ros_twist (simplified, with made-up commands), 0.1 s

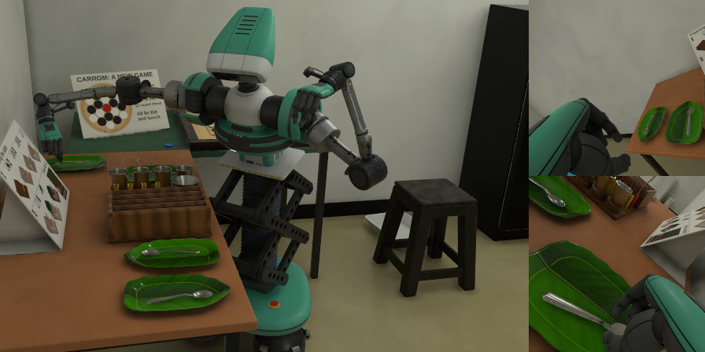R 383 -649 36, -8 6 -100, 55 83 1, 11, tips 15 28 124, 16 65 125, 7 43 74, -10 40 66, -22 39 60. L 370 330 350, 47 -9 -88, -87 14 -48, 8, tips 15 -30 125, 15 -63 126, 7 -44 74, -10 -40 66, -21 -39 59. Base. Camera 1864 1038 816, -82 -45 -36, -49 87 4

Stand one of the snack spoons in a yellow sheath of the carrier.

right_twist: {linear: {x: 0.006, y: -0.003, z: -0.017}, angular: {x: 0.01, y: 0.00, z: 0.15}}
right_gripper: {position: 0.011}
right_thumb: {thumb_x: 0.000, thumb_y: 0.000, thumb_z: 0.000}
right_index: {index_x: 0.000, index_y: 0.000, index_z: 0.000}
right_middle: {middle_x: 0.000, middle_y: 0.000, middle_z: 0.000}
right_ring: {ring_x: 0.000, ring_y: 0.000, ring_z: 0.000}
right_little: {little_x: 0.000, little_y: 0.000, little_z: 0.000}
left_twist: {linear: {x: 0.000, y: 0.000, z: 0.000}, angular: {x: 0.00, y: 0.00, z: 0.00}}
left_gripper: {position: 0.009}
left_thumb: {thumb_x: 0.000, thumb_y: 0.000, thumb_z: 0.000}
left_index: {index_x: 0.000, index_y: 0.000, index_z: 0.000}
left_middle: {middle_x: 0.000, middle_y: 0.000, middle_z: 0.000}
left_ring: {ring_x: 0.000, ring_y: 0.000, ring_z: 0.000}
left_little: {little_x: 0.000, little_y: 0.000, little_z: 0.000}
cmd_vel: {linear: {x: 0.000, y: 0.000}, angular: {z: 0.00}}
